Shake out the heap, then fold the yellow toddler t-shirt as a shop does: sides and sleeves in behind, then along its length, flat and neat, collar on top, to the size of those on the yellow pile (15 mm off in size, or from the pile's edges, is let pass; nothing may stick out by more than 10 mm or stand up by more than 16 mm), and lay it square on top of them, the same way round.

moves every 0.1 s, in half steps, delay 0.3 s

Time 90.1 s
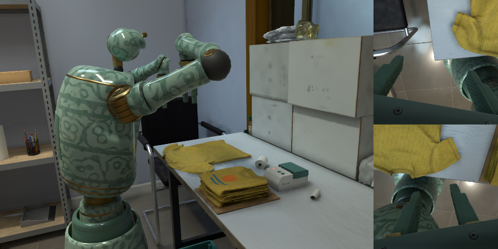C514 R500551544501600500565500424041e519512477 L469568634500600499502499400090e417535682

R495504507 L509502499500498500493
R491510518500502500500 L523506501500498500486
R488518530500504500500 L543512500500496500500
R485526544500506500500 L558518499500494500494
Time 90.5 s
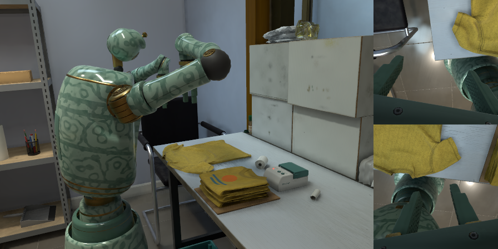C514 R500551545501600500565500424041e519512477 L469568634500600499502499400090e417535682

R478534556500508500500 L574524499500490500500
R473540563502508501497 L584528499501490498493
R473544569502508501500e511530577 L591530497501488498500
R472548573502510501500 L594532496501488498493
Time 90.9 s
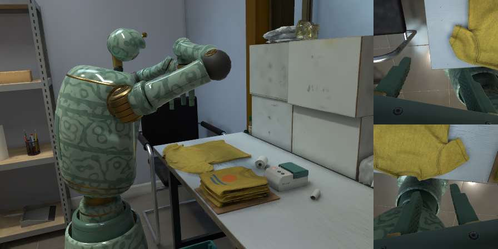C514 R497556553501600499562499422041e521513484 L479572634499600499506499400070e424537680

R470550576502510501500 L593536498501488498500e567534466
R469550574502510501500 L587536497501488498494e561534464
R471548568502508501500 L577534496501488498500e552530465
R475546563502508501500 L566532496501488496497
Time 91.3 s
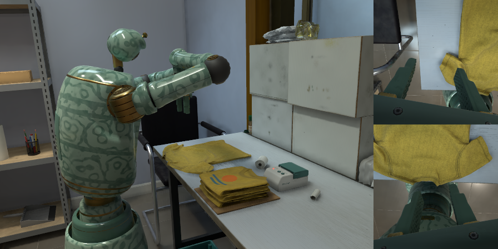C514 R492566568500600499557499418038e522517500 L499579634499600500514500401056e439541675

R477548560503508499500 L556534494501492496500
R476550557503508499500 L548536493501494498500
R475552559502508501500 L543540493501494498500
R476556561502508501500e479548558 L542544493501492498495
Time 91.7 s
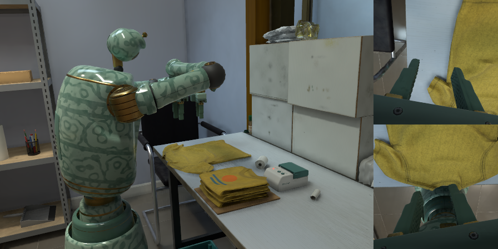C514 R486576582500600499552499414038e520523517 L514586633499600500523500403047e451547667

R476562561502508501500 L542546493501492498500
R476564561502508501500 L542546493501492498500
R477562560503510499500 L538546491499494497500
R477560558503510499500 L535546492499494497495
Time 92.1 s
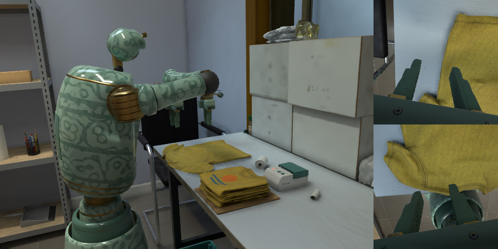C514 R481588595500600499546499411038e516530530 L524595632499600500528500404042e458553661

R479556554502508501500 L533544493501494498500
R481552548502506501500 L528540494501494498497
R484544541503506499500 L524534494501496498500
R487536534 L519528497501496498500
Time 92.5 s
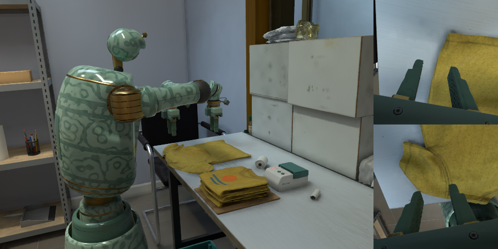C514 R476602607500600499540500408038e509540541 L532606630499600500532500405037e463558654

R491526524500504500500 L514518497
R494516515 L508510497501498498500
L503504497
R499500502503500499500 L500502500500500500497
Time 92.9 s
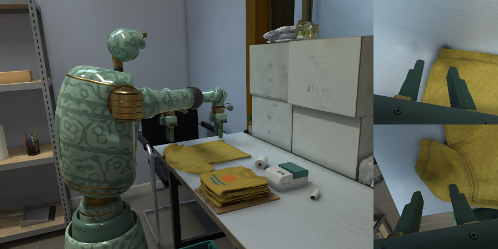C514 R473611616500600500537500407038e502547549 L537613629499600500535500407034e466562648

hold
hold
hold
hold
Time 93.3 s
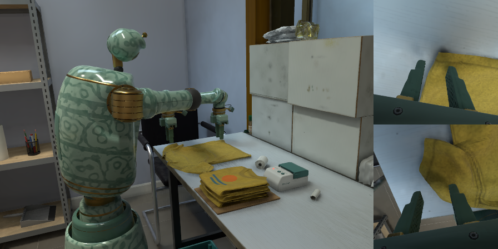C514 R472612617500600500536500407038e500549550 L538614629500600500536500407031e467563647

R498506499e498512499 L499504497
R498516499 L501510498
R498524499 L500516500
R498528499 L498520499501498498500
R498524499 L498518499
R498518499 L500512500
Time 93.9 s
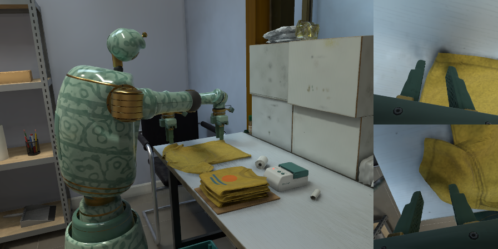C514 R472614617500600500536500407038e500551550 L538615629500600500536500407031e467563646

L501506498
R500502500
R500500500
hold
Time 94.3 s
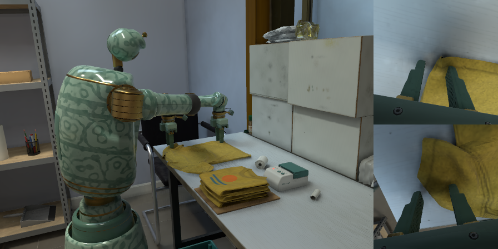C514 R472619617500600500536500407038e499554550 L538619629500600500537500407031e466565646

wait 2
R498500499 L498502499
R498502499
R498504499 L498504499
R500504500
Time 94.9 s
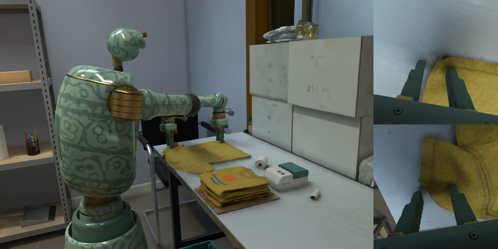C514 R472620617500600500536500407038e499554550 L538619629500600500537500407031e466565646

R500504500
R500504500
R500504500
R501504498499500502500 L500504500
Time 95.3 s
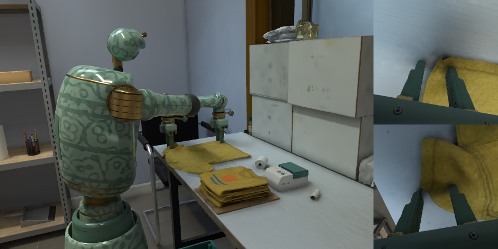C514 R472620617500600500536500407038e499555550 L538620629501600500537500407031e466565646

R501504496 L501506498
R502504494500500500494 L500504496500500500496
R502504494 L500504496
R502504494500500500494 L501504496501500503496
R502504494 L501504496
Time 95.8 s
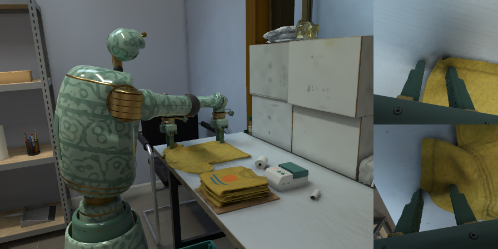C514 R472621617500600500536500407038e499555550 L538620629501600500537500407031e466566646

R503504493500500500493 L501504496500500500493
R503502493 L500504496
R502504494500500500495 L500504496500500500497
R503504493 L500504494
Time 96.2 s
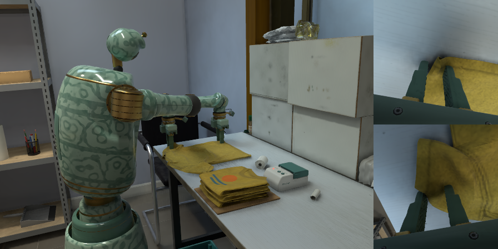C514 R472621616500600500536500407026e500555549 L538620628500600500537500407023e467565645

R503504493499500502495 L501504496502500501496
R503504493 L501504496
R502504494500500500497 L501504496500500500497
R502504494 L501504496
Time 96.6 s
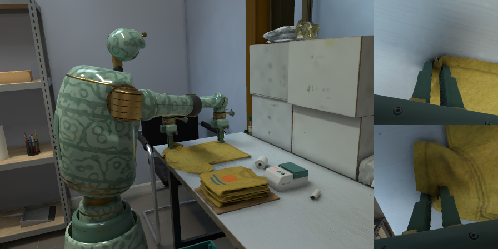C514 R473621615500600500536500407014e501554549 L538620627501600500537499407013e467566644

R502504494 L500504496
hold
R501504496
hold
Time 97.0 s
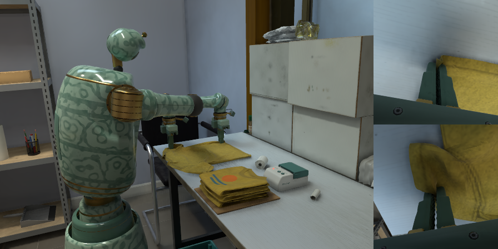C514 R473621614500600500536500407005e502554548 L539620626501600500537499407003e468565644

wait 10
L500506500
hold
R501506498 L498504499
hold
R501504498 L500504500
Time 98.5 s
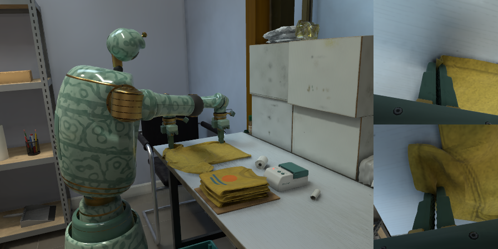C514 R473621613500600500536500407005e502554547 L539620626501600500537499407003e468565644

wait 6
L500506500
hold
L498504499
hold
hold
hold
hold
hold
L500506500
hold
L498504499
hold
hold
hold
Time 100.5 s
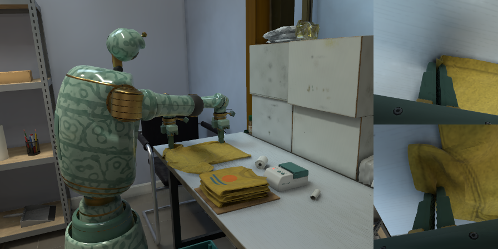C514 R473621613500600500536500407005e502554547 L539620626501600500537499407003e468566644

hold
hold
hold
hold
L500506500
hold
L500504500
hold
R501506498
hold
R501504498
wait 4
R501496496 L498502499
R503486493 L499498497501500503500
R505470487 L502492494
R507458483 L504486491
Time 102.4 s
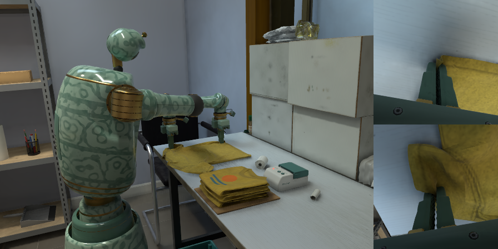C514 R473621613500600500536500407005e502554547 L539620626501600500537499407003e468565644

R508456480 L502482490500502500500
R509460478 L502482490
R509466476 L504486489
R509470471 L504488489
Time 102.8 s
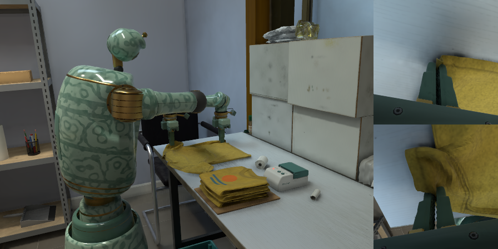C514 R475614610500600500536500407005e505550545 L539618624500600500537500407003e469564643

R512474468 L503490486
R512476464 L504490484
R512482464 L506492485
R512488464 L505494487
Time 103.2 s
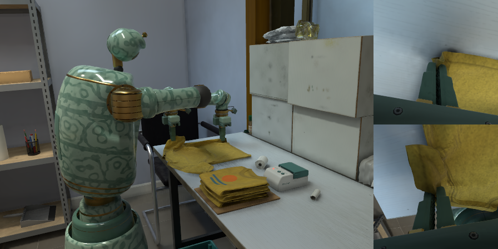C514 R477607605500600500536500407005e509545541 L540615622500600500536500407003e470563641

R513494462 L503496486
R513500460e520504465 L503498486
R513504460 L506498485
R515506463 L505498487
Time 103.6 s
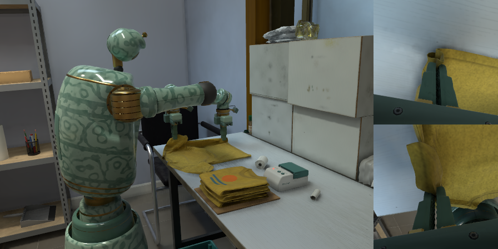C514 R480603597500600500536500407005e514541534 L541614619500600500536500407003e471562639

R512506470 L503498488
R506504479 L501500492
R502502490
hold
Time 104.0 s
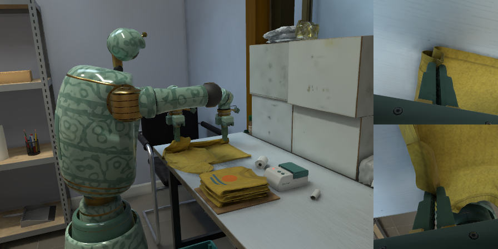C514 R483604589500600500536500407005e518541527 L543613616500600500536500407003e473561637

hold
hold
hold
R498498499500502500500
R499500497
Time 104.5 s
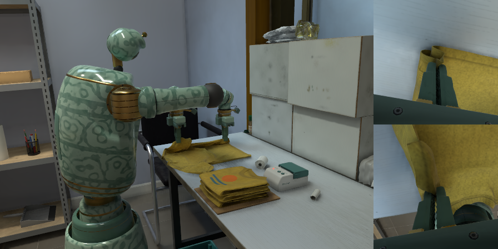C514 R484605587500600500536500407005e520542524 L543613615500600500536500407003e473561636

R501504492 L501498496
R506506485 L502500494
R507510477 L502500490
R509516471 L503502488
R509520471 L502502488
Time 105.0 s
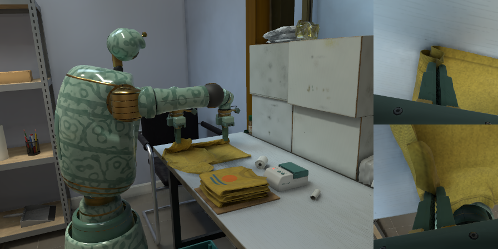C514 R484605586500600500536500407005e520542524 L543613615500600500536500407003e473561636

R506520472 L504504489
R508522475 L503506493
R506524479 L501506492
R505526481e505526483 L502508490
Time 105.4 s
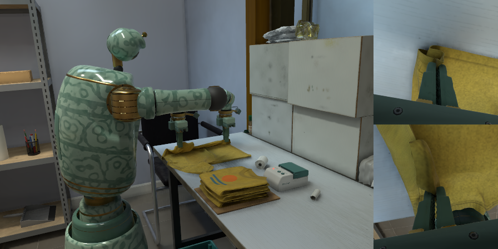C514 R486609580500600500535500406005e522544518 L544614613500600500536500407003e474561634

R505524483e502528484 L503508493
R503520486e501518487 L502508494
R501512492e500508494 L500504496
R500506496
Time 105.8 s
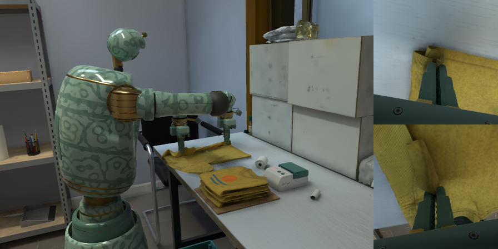C514 R488615576500600500536500407005e523548514 L544616611500600500536500407003e475562632

L500500500
hold
hold
R497500503
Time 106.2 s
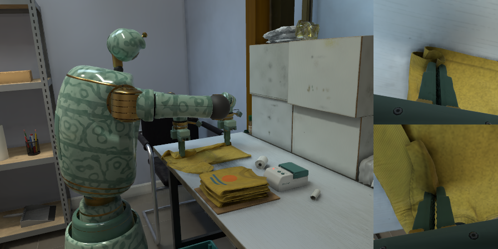C514 R488617574500600500536500407005e523551512 L545617610500600500536500407003e475563631

R496500505
R493500508
R489500511
R489500513
R489500513
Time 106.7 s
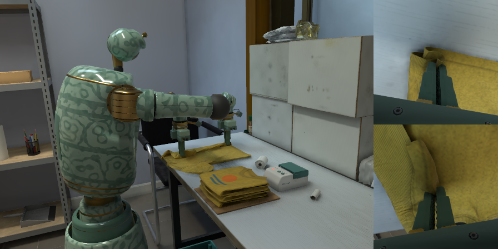C514 R488617575500600500536500407004e523551512 L545617610500600500536500407003e475562631

R492498510
R493498506
hold
hold
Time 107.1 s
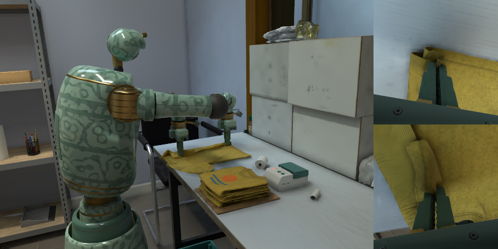C514 R486617577500600500535500407004e522551516 L545617610500600500536500407003e475562631

R500500500
hold
R498500499500500500504 L498498499500500500506
R499498497 L499500497
R502498494500500500507 L501500496500500500509
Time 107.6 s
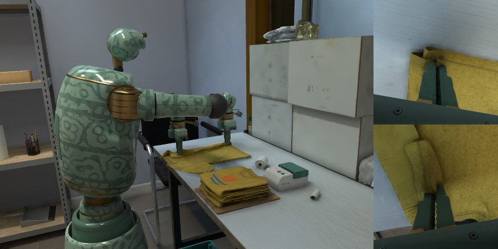C514 R485617578500600500536500407004e522551517 L545617610500600500536500407003e475562631

R505498491 L503500493
R504498489500500500507 L502498490500500500506
R504498491 L501498492
R503500493 L500500494
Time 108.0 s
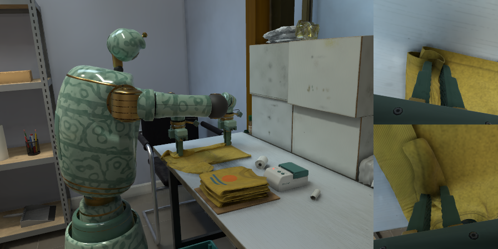C514 R486617578500600500535500407014e522551516 L545617610500600500536500407014e475562631

R502500494 L501500496
R500500494 L501500496
R501498492 L503498493
R503498488 L503498486
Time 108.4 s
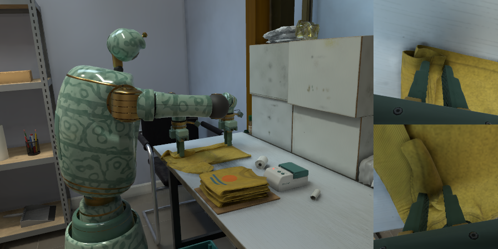C514 R487617576500600500536500407021e523551514 L545617608499600500536500407020e476562629

R507498483 L507498481
R508498480 L508498480
R511498478 L505496481
R511496478 L501496486
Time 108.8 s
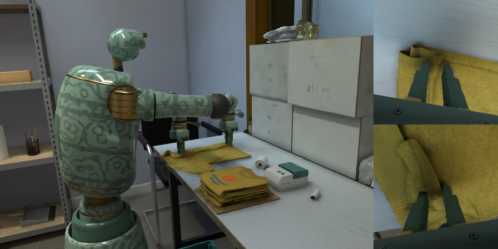C514 R487617574500600500536500407021e523550512 L546617606499600500536500407020e476562627

R509488482 L499488491
R510478485 L496476494500500500503
R511464487 L493462495
R510454487500498500503e505472483 L491452495500500500504
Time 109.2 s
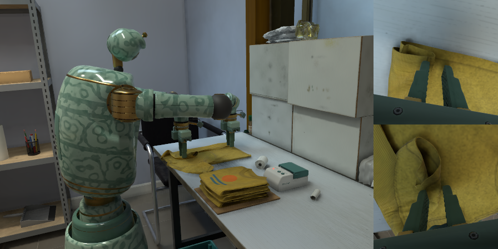C514 R489617570500600500536500407021e525550507 L548617603499600500536500407020e478561623

R511450487e504470480 L491448495
R515452484e502466477 L489450496500500500500
R521454480500498500500e503468471 L481454499500502500500
R527458474500496500500 L473458504500506500500
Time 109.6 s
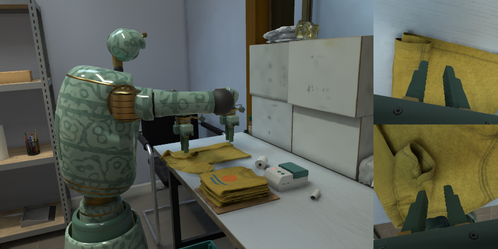C514 R492609566500600500536500407024e526545503 L546608602500600500536500407024e478558625

R538460468498494499500 L461460513500506500500
R548458461498492499503 L446458522500506500503
R556458455500492500500 L431456533499508502500
R562458451500492500500 L423456539499508502500
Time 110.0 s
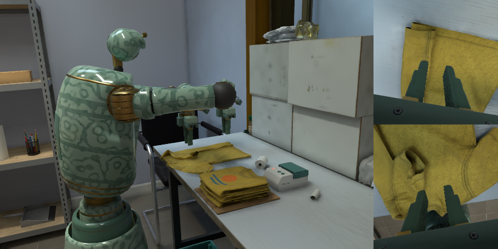C514 R497600563500600500538501407024e526538496 L543600602500600500534500406024e477555631

R567458449499492497500 L419458543499508502500
R569458450499492497500 L415460546501508503500
R569462450498494499500e488498444 L413462548501508503500
R567464449500494500503e485498449 L415464548499506502503
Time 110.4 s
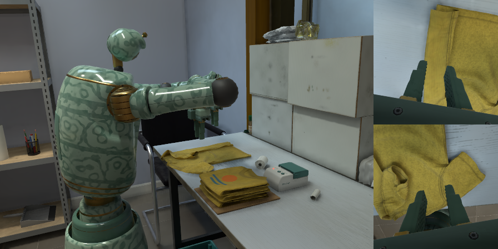C514 R510590552499600500544501410027e526534482 L528590609501600500528500404027e469551647

R563468454500494500500e486496454 L419466548499506504500
R560468457498494499500 L424468546499506502500
R551474462498496499500 L433474538501504503500
R542480469499496497500 L445480532501504503500
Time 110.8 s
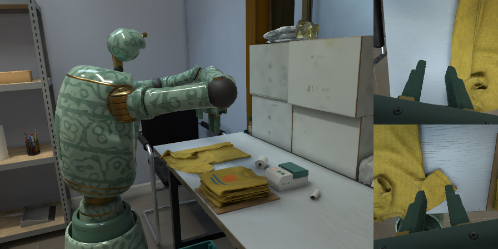C514 R525582541499600501548501412030e523532469 L510582619501600500523500403030e457546663

R528486479 L461486523
R518490486 L475490516499502502503
R509496493 L486494508
hold
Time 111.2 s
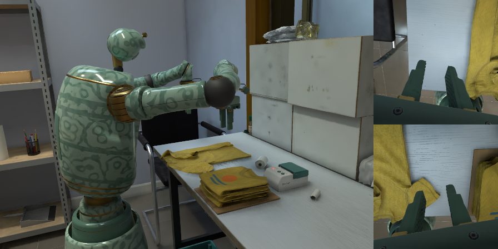C514 R535577533500600500552500414030e520531463 L497577627501600501520501402030e444541672

R500500500500500500500
hold
hold
hold
L497502490
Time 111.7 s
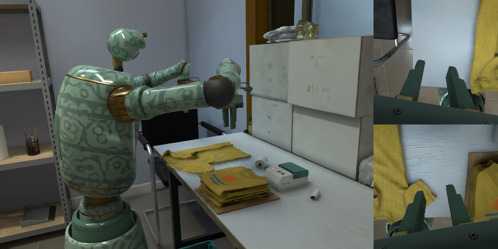C514 R537576532500600500552500414030e520531462 L495576628500600500519500402033e441540674

R498498499 L495506479500498500500e510510495
L493512463500496500500
L490516449500496500503
L487520435500494500500
L483526423498492499500
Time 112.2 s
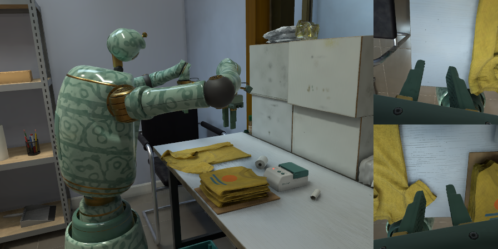C514 R537576532500600500552500414030e520531462 L494577626500600500520500402033e442541673

L483528416498492499500
L481530411498492499500e550514459
L482530409500492500500e554516455
L482530409498492499503e555514448
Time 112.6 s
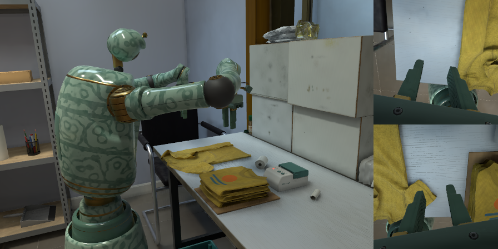C514 R537576532500600500552500414030e520531462 L492580615500600501524501403036e448542669

L482528414498492499500e551512447
L484526421498492499500e546512447
L486522430498494499500e539512451
L488518442498496499500e530510456
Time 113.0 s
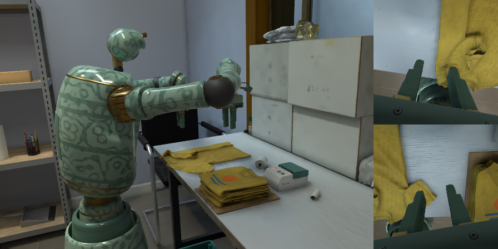C514 R537576532500600500552500414030e520531462 L488588594500600501530501405039e460544660

L491514458500496500500e521508468
L494508472
L496504488
L499500497498500499500
